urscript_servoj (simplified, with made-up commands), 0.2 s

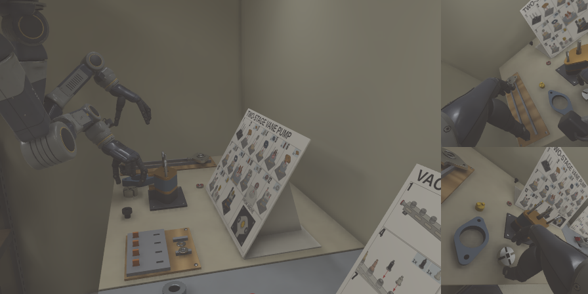R joints -48 29 -37 64 -20 -94 99, 331 155 900, 0 0 -100, 95 -33 0, 58, tips 15 10 124, 24 83 125, 6 84 125, -10 41 66, -21 39 60. L joints 31 0 13 125 25 -96 -34, 350 343 1054, 0 -1 -100, -100 0 0, 96, tips 15 9 124, 21 -102 126, 4 -102 125, -12 -103 122, -28 -100 104. Torso joints 751. Base. Camera 383 -959 1308, 21 94 -27, 97 -22 -2
right: servoj([-0.8451, 0.5046, -0.6443, 1.1097, -0.3418, -1.6435, 1.7353])
right: rq_move(101)
right: set_thumb([0.015, 0.010, 0.124])
right: set_index([0.024, 0.083, 0.125])
right: set_middle([0.006, 0.084, 0.125])
right: set_ring([-0.010, 0.041, 0.066])
right: set_little([-0.021, 0.039, 0.060])
left: servoj([0.5376, -0.0017, 0.2289, 2.1857, 0.4394, -1.6735, -0.6000])
left: rq_move(1)
left: set_thumb([0.015, 0.009, 0.124])
left: set_index([0.021, -0.102, 0.126])
left: set_middle([0.004, -0.102, 0.125])
left: set_ring([-0.012, -0.103, 0.122])
left: set_little([-0.028, -0.100, 0.104])
set_torso([0.751])
set_base([0.000, 0.000, 0.0000])

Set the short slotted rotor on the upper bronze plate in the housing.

right: servoj([-0.8481, 0.5041, -0.6439, 1.0955, -0.3416, -1.6314, 1.7422])
right: rq_move(103)
right: set_thumb([0.015, 0.011, 0.124])
right: set_middle([0.007, 0.084, 0.125])
right: set_little([-0.021, 0.039, 0.059])
left: rq_move(3)
left: set_thumb([0.015, 0.008, 0.125])
left: set_index([0.021, -0.101, 0.126])
left: set_ring([-0.012, -0.102, 0.122])
left: set_little([-0.028, -0.102, 0.104])
set_base([0.000, 0.000, -0.0004])
